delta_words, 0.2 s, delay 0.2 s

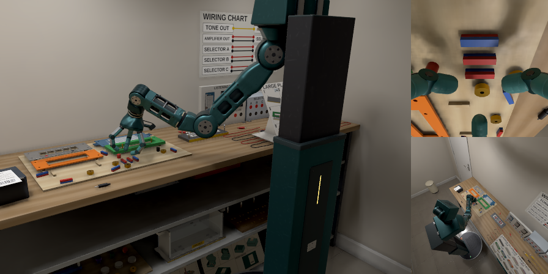R -309 451 1250, -27 94 -21, 16 -17 -97, 52, tips 0 -34 139, 30 17 140, -30 17 139. Base. Camera 503, 1 29 96, 100 -2 0

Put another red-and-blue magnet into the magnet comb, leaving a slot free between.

R down 13 tipaway 0 close 1t500500500i500500500m500500500 B500500500
